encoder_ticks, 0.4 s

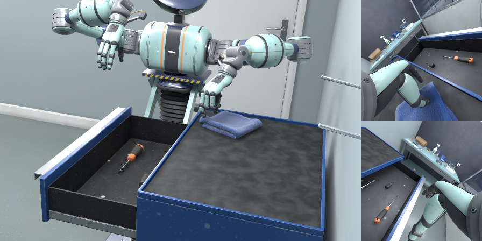R joints 112 33 -76 107 -101 99 -108, 517 -89 341, 0 0 -100, 100 0 0, 96, tips 15 -12 123, 21 106 124, 4 106 125, -13 107 122. L joints 128 66 -117 113 93 -56 20, 530 276 218, 0 1 -100, -89 46 0, 27, tips 15 -18 124, 15 -76 125, 6 -43 74, -10 -40 66. Torso joints 323. Camera 1979 574 779, -89 -25 -38, -29 96 6
3320,2423,1180,3271,894,3171,819,96,15,-12,123,21,106,124,4,106,125,-13,107,122,3499,2795,715,3334,3109,1411,2280,27,15,-18,124,15,-76,125,6,-43,74,-10,-40,66,323

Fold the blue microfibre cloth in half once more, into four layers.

3320,2424,1180,3271,894,3171,819,96,15,-12,123,21,106,124,4,106,125,-13,107,122,3464,2802,705,3353,3064,1448,2305,27,15,-18,124,15,-76,125,6,-43,74,-10,-40,66,323
